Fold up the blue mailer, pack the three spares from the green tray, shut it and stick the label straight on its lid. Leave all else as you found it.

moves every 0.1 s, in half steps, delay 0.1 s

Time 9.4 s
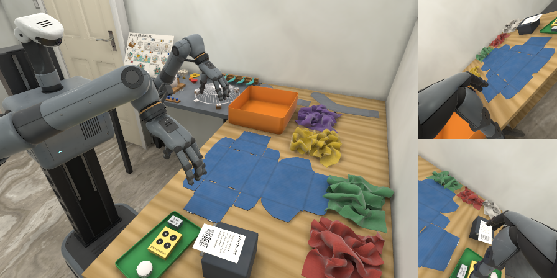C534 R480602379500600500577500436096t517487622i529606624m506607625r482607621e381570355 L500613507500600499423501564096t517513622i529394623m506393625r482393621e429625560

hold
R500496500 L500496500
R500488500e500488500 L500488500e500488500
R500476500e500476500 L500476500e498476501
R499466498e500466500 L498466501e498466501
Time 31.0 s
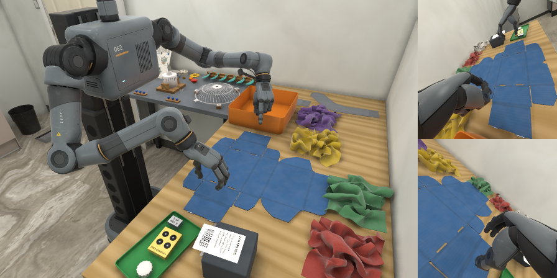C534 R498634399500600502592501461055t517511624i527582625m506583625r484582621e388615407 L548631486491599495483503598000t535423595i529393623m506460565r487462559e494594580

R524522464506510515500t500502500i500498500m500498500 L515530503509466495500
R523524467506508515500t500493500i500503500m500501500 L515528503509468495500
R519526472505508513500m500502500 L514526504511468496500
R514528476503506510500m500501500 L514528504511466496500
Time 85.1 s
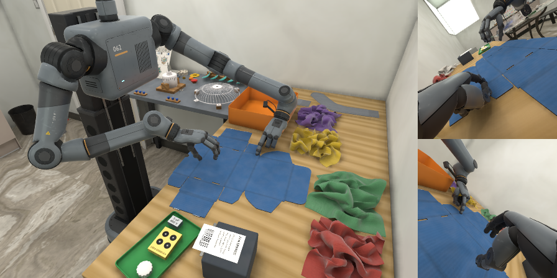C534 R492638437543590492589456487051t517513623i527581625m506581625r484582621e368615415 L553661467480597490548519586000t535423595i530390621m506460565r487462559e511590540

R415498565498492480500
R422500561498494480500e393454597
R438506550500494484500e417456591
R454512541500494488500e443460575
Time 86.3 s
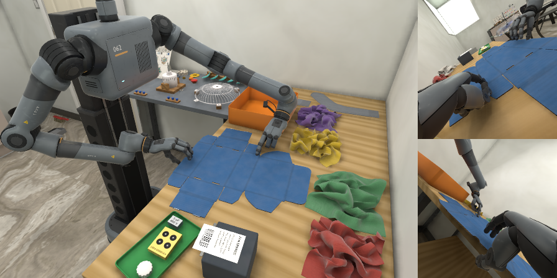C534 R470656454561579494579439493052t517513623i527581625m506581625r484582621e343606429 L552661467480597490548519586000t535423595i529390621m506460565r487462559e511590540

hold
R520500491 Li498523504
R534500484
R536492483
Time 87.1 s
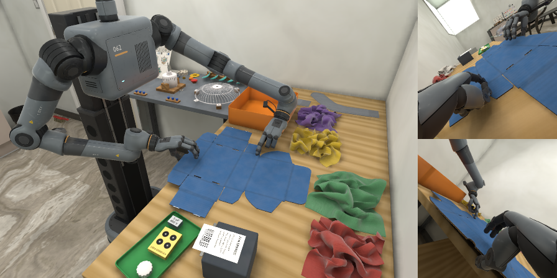C534 R477650451561579495579439493053t517511623i527581625m506581625r484582621e345609435 L552661467480597490548519586000t535423595i529390620m506460565r487462559e511590540

R521430497t500502500e502504508
R533426502e526514443 Li498523505
R543426504t500501500i500503500m500503500r500502500e550524420
R557430505499502503500e573532426
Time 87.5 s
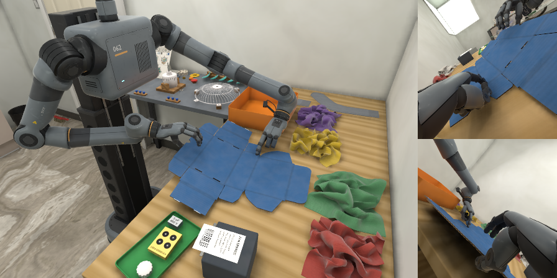C534 R482635451561579495579439493054t517510623i527581625m506581625r484582621e346610437 L552661467480597490548519586000t535423595i529391620m506460565r487462559e511590540

R568434508500502504500t500500501i500503500m500503500r500503500
R579440507500500509500t500499501i500502500m500503500r500503500
R585450506500500513500t500499501i500502500
R590458506501500518500t500498500i500503500m500503500r500503500 Li498523506
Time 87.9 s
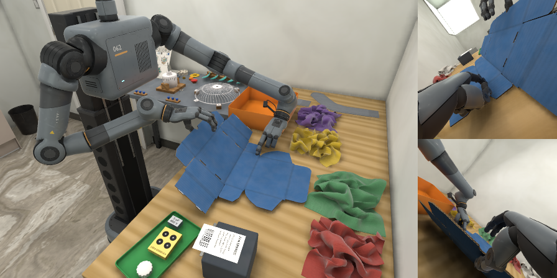C534 R496621452557582495581442492060t516508624i527584625m506585624r484585621e365618424 L552661467480597489548519586000t535423595i530390620m506460565r487462559e511590540

R593466504502500520500t500497500i500504500m500504500r500504500
R597472502502500520500m500503500
R598476501502500520500e634490495 L500528512
R597484495502500520500t501501500e623480496
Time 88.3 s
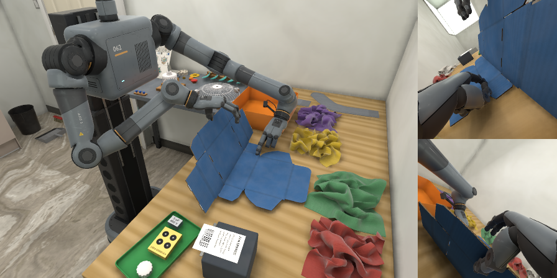C534 R515614453545589496589455492070t516502624i527588625m506589624r484589621e396622422 L553661467480597490548519586000t535423595i529390621m506460565r487462559e511590540

R600490487503500519500t501503500e613470495 Li498522505
R598498479502500520500e605454475
R596506471502500520500t501504500e595446473
R587516466503500521500t501504500e580446479
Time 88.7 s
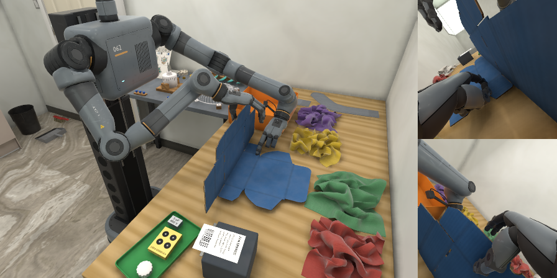C534 R535612450530595497595470492070t516502624i527588625m506589624r484589621e422615419 L553661467480597490548519586000t535423595i529390621m506460565r487462559e511590540

R577520469502500520500t501504500e569444476
R564522474502500517500t501504500e555452484
R549522478502500512500
R531514485500500509500 Li498521504
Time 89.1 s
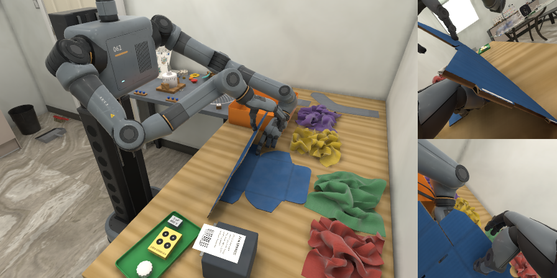C534 R549616444516599499598484492068t518504623i527588625m506589624r484589621e437603415 L553661467480597490548519586000t535423595i529390621m506460565r487462559e511590540

R513506495t500502500i500498500m500498500r500498500
R494498501500502496500t499506500m500499500r501494500
R473492508499500489500t499508500i500497500m500498500
R443484513499500485500 Li498522505
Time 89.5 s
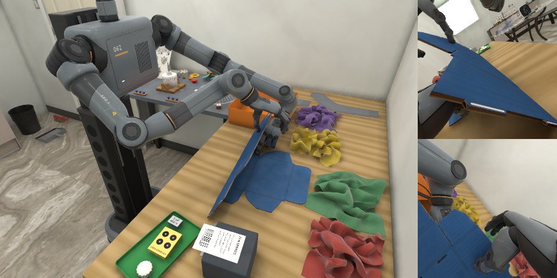C534 R550617443516599499598484491064t518507623i527587625m506588624r484586621e440602415 L553661467480597490548519586000t535423595i530390620m506460565r487462559e511590540

R420480516498500480500t500507500i500496500m500497500r500496500
R408486511497500479500t500505500i500496500m500496500r500496500
R403494505497500479500t500505500i500496500m500496500r500496500
R402502496498500480500t499505500i500496500m500496500r500496500e389532481
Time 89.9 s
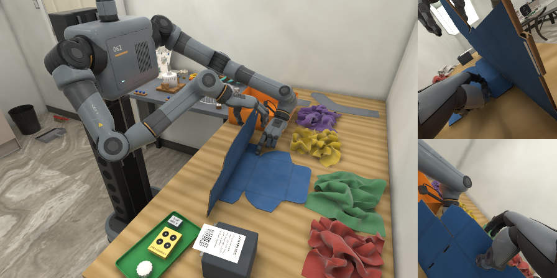C534 R533613446531595497595469492053t518514624i527583625m506584625r484581621e424611412 L553661467480597490548519586000t535423595i530390620m506460565r487462559e511590540

R401510490499500485500t499505500i500496500m500496500r500496500e382522480
R402516487499500485500t500506500i500495500m500496500r500496500
R404522486499500485500t500507499i500495499m500495499r500496500
R406526485498500483500t500508498i500494499m500495499r500496500
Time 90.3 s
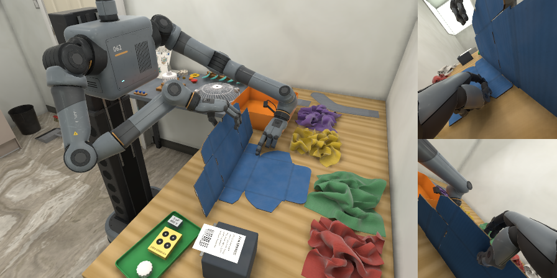C534 R511614444543590496590456492042t517520624i526578625m506580625r485576621e398616409 L553661467480597490548519586000t535423595i530390620m506460565r487462559e511590540

R411526487498500483500t500508498i500494499m500495499r500496500
R444518494t500507499i500494500m500495500r500496500
R483508498501498497500t500507499i500494500m500495500r500497500
Rt499496502i500499501m500498501r500498500 Li498522505
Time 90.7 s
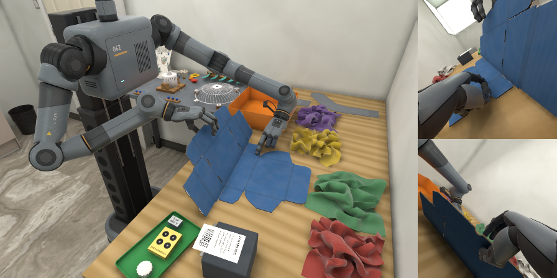C534 R495618441552585495585448492027t517529622i526570624m506573624r485571621e372615411 L552661467480598490548519586000t535423595i529390621m506460565r487462559e511590540

Ri500500501m500497501 L500528512
Rt501507499i500495499m500498500
Rt502523493i499487496m500493498
Rt500498500i500501500m500499500
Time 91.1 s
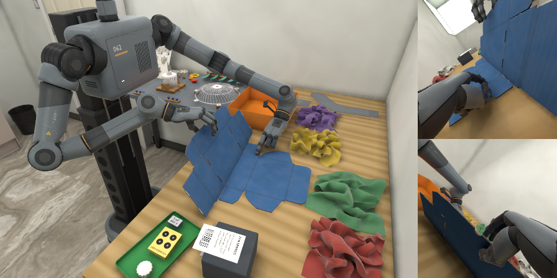C534 R496618441552585496585448493022t517530623i525567624m506570624r485570621e371614411 L552661467480597490548519586000t535423595i530390620m506460565r487462559e511590540

Rt499489502
Rt499481504
Rt500492502 Li498522506
Rt500499500
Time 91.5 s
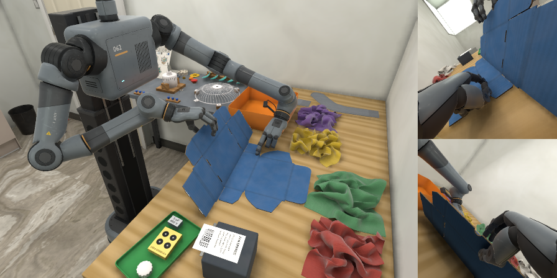C534 R496618441552585496585448493029t517524624i526569624m506569624r485570621e371614411 L552661467480597490548519586000t535423595i530390620m506460565r487462559e511590540

hold
L500522512i498521505
L500500516
L503474526510500492500i498520505
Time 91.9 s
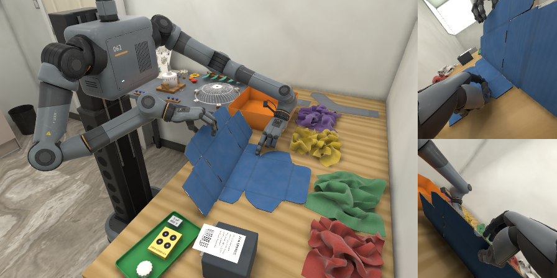C534 R496618441552585496585448493029t517524623i526569625m506569624r485570621e371614411 L552660467480597490548518586000t535423595i529392622m506460565r487462559e511590540

L510456552503494489500i498519504
L512442573498490488500i499507501
L512438585496488489500i501490498
R495502503 L508442582494488489500i502485496
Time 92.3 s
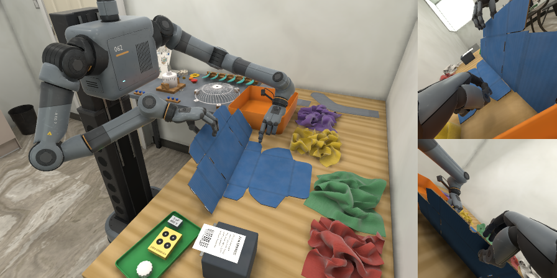C534 R497618442552585496585448493029t517524623i526569625m506569624r485570621e371614411 L555650479487599490544515588000t535423595i527410626m506460565r487462559e509588557

R475518509499502494500 L494452572495490491500i501486496e471472593
R455532518498502488500 L471466559496494493500i501491497e466472587
R446540523498500488500 L435482544i501493498e456474583
R447544524499500489500 L409496529
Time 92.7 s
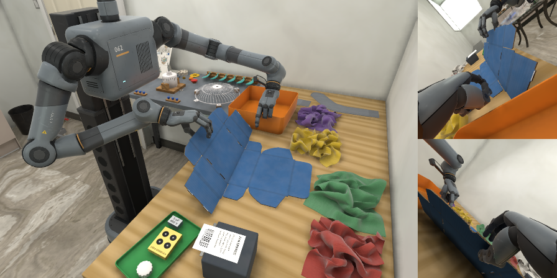C534 R490622444557582495582443492029t517524623i526570625m506569624r485570621e363614416 L552641494495599486539515591000t535423595i529394622m506460565r487462559e503583577

R452552521501500493500 L407506510
R460558519500498496500 L421512484
R466562516e451482581 L438518449
R473562513e463484595 L454524425
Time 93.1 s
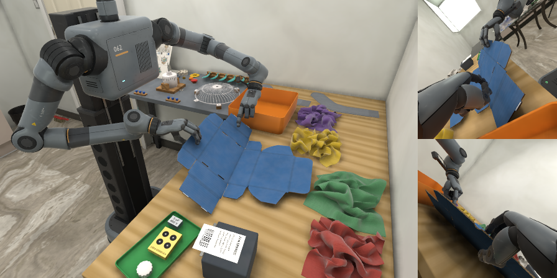C534 R481634449561579494579439493029t517524623i526570625m506569624r485570621e347610432 L533642494495599485539516591000t535423595i529391621m506460565r487462559e495579590

R480556509e478488598 L462522418500500500500
R485548506e491494537 L465520423
R488546507e499500457 L464520422
R492548502e508502418 L461522412
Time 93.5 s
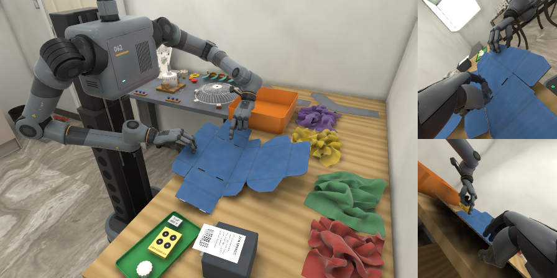C534 R476645451560579494579439493029t517524623i526570625m506569624r485570621e342608448 L525646477494599485539516591000t535423595i529391621m506460565r487462559e497586582

R495536498e510502435 L464526413
R499516498e506500469 L469532426500498500500
Re502500495 L480542454
L490554482
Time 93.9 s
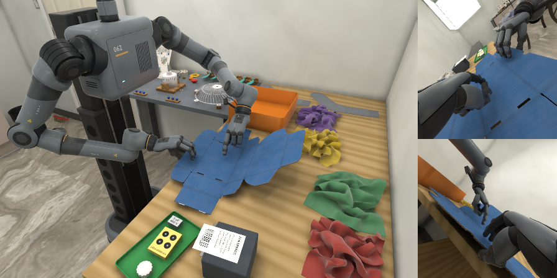C534 R476651451561579495579439493029t517524623i526570625m506569624r485570621e343608436 L517652460494599486539516591000t535423595i529391621m506460565r487462559e500594571

R498500501 L497546499
L500522500
hold
hold
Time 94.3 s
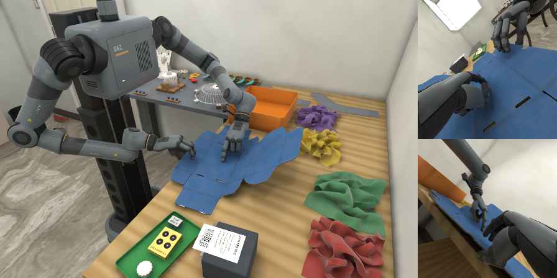C534 R475651451561579495579439493031t517522624i526570625m506569624r485570621e343608435 L516658458494598484538518591000t535423595i530388620m506460565r487462559e498597568

Rt500503500 Li500503501
L501512502
Rt501504500 L500516500i500504501
L501516497
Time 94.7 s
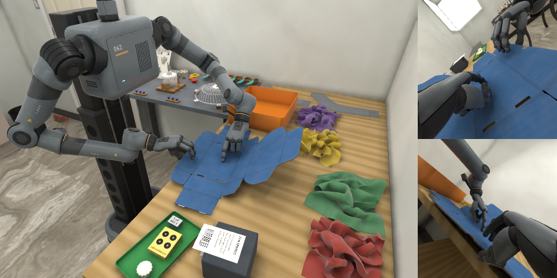C534 R475651451561579495579439493031t516522624i526570625m506569624r485570621e343608435 L516659458493598483538518591000t535423595i530388619m506460565r487462559e498597568

Rt501505499 L501516497
L501516497
Rt501506499 L500518500
Li499505502
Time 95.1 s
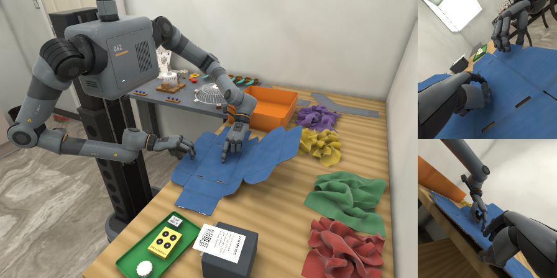C534 R475651451561579495579439493031t516522624i526570625m506569624r485570621e343608435 L516659457493598482538519590000t535423595i530388619m506460565r487462559e498598567

Rt502506499 L501518502
Li499505503
Rt502507499 L501518502i499506503
hold
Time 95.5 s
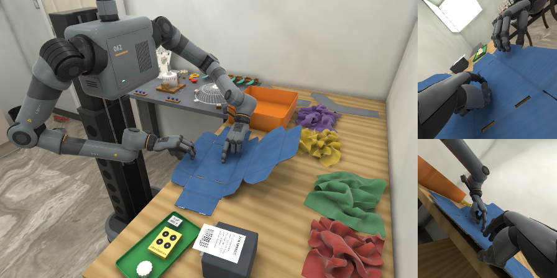C534 R475651451561579495579439493030t517523624i526570625m506569624r485570621e343608435 L516659458493598482538520590000t535423595i530387619m506460565r487462559e498598567

Li499508504
hold
Li499509504
Rt502507499 L501520502
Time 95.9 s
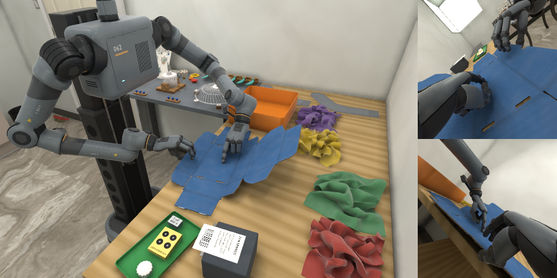C534 R475651451561579495579439493029t517524624i526570625m506569624r485570621e343608435 L516659457493598482538520590000t535423595i530388620m506460565r487462559e498598567

Rt502506499m500501500
R511496499501500502500t502499499i501506500m500507500r499506500
R524484494502500504500t502492499i501511500m500512500r499511500e505514563
R531478490501502506500t501492499m500510500e518518515 Li499508502
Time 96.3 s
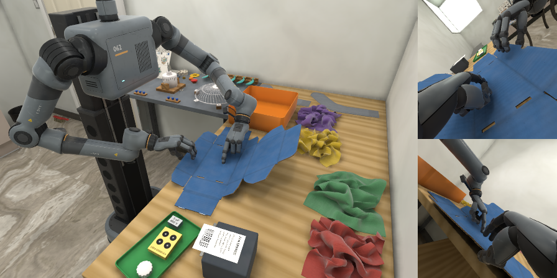C534 R476651451560580495579439493036t517520624i526572625m506573624r485573621e344608437 L516659457493598481538520590000t535423595i530389621m506460565r487462559e498598567

R533474485501506511500t501495500e532518451
R529478477502508520500e544516421
R531474478502506520500t500505500e549516428 L499520503i499509503
R540468481500502513500t500508500e555516443 L497522504
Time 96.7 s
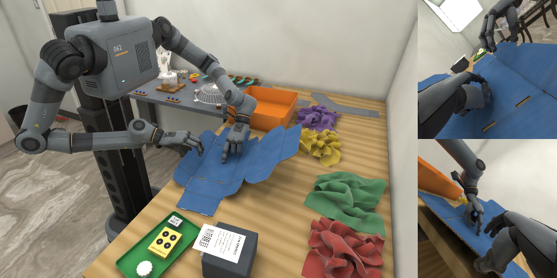C534 R482645448552585494584447489058t518506623i527580625m506581624r484581621e349612432 L517660457493598481538520590000t535423595i530388620m506460565r487462559e498598567

R551470477t499510500 Li499510503
R560482472t499510500 Li499510504
R562498471t499512500
R558512473t498511500 L498522505
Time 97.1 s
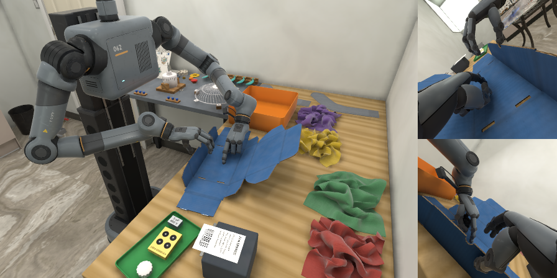C534 R492640444549587494586450489055t518509623i527580625m506581624r484581621e361615422 L517660457493598481537520591000t535423595i530388620m506460565r487462559e498598567

R547518477t498509500 Li499511504
R532518483 Li499512504
R517512489
R508508493 Li499513504
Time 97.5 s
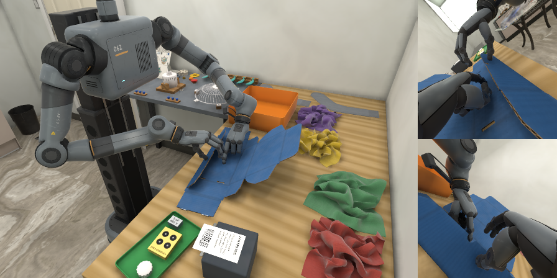C534 R500642440549587494586451489051t517513623i527580625m506581624r484581621e370618420 L517660457493598481537520590000t535423595i530388620m506460565r487462559e498598567

R503502496t499506500
R496498497t499505500 Li499513504
R481488503
R466478512t499502500e468488499 Li499514504
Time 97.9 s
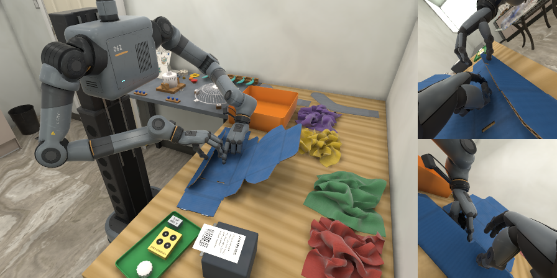C534 R499641441549587494586451488048t517516624i527580625m506581624r484581621e369618420 L517660457493598481537521590000t535423595i530389620m506460565r487462559e498598567

R448476517498498501500e453480498
R436484517498496501500t500501500e438472500
R430496506500486500500t500499500 Li499514505
R428504494500474500500t501497500
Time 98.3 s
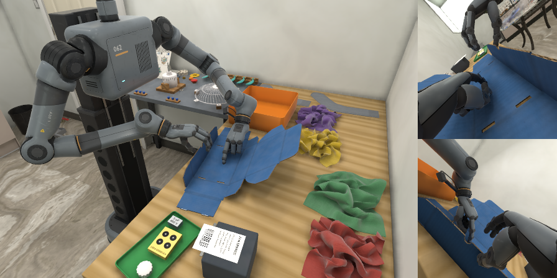C534 R487636445549587495586450491047t516517624i527580625m506581624r484581621e359614420 L516660457493598481538521590000t535423595i530389620m506460565r487462559e498598567

R449506489500476500500t501496500 Li498515505
R480504493
hold
R504502500501500502500
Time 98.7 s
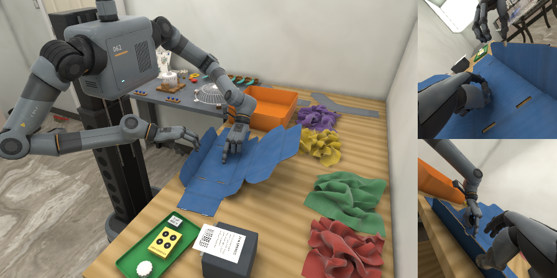C534 R477637443550587501587450502051t517514624i527580625m506581624r484581621e349603414 L516659457493598481538521590000t535423595i530390621m506460565r487462559e498598567

Rt500499500
hold
hold
Li498515504
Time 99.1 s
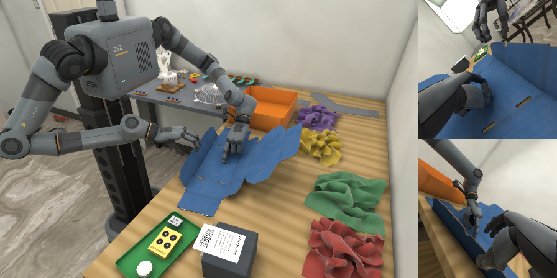C534 R478637444549587501587451502051t517513624i527580625m506581624r484581621e349603413 L516659457493598481538521590000t535423595i530389620m506460565r487462559e498598567

hold
R501500497
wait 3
R504496498 L499518507
R504484498e502482499 L499506507e503482496
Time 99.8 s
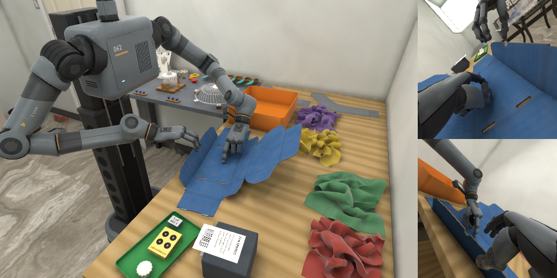C534 R477637443549587501587451502051t517513624i527580625m506581624r484581621e349603413 L516659457492598481537521590000t535423595i530390620m506460565r487462559e498598567

R502468499e500464500 L499488507e503464496
R500454500e499454498 L499466507e504454498
R500448500e500454496 L500452504i499510502e503454501
R500450500e501456497 L501450502i501494499e503454501
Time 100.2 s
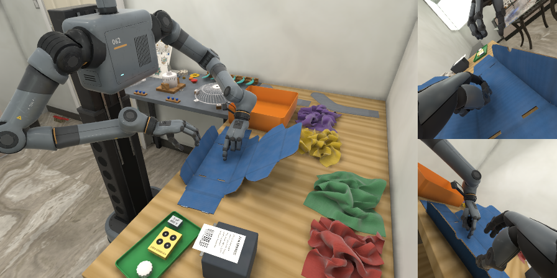C534 R478629443549587501587451502051t517513624i527580625m506581624r484581621e349597412 L516654458493599484538517591000t535423595i528404624m506460565r487462559e498592566

R500460500e500458500 L500460500i501490498e502458499
R500462500e499460503 L500460500i501486496e502458499
R500460500e499460503 L500458500e500458500
R500462500e499460503 L500462500e499460498
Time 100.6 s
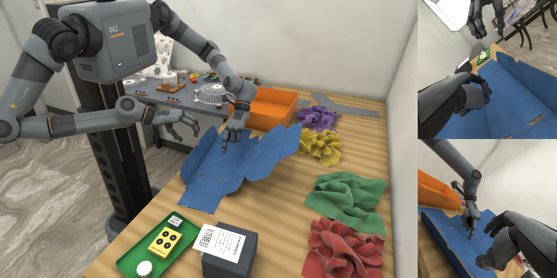C534 R478619443549587501587451502051t517513624i527580625m506581624r484581621e349587412 L516644458494599485538516591000t535423595i529393622m506460565r487462559e498583566

R500474500e498464508 L500474500e497466495
R500490500e498482508 Li500499500
R500500500e499496503
Re501502497
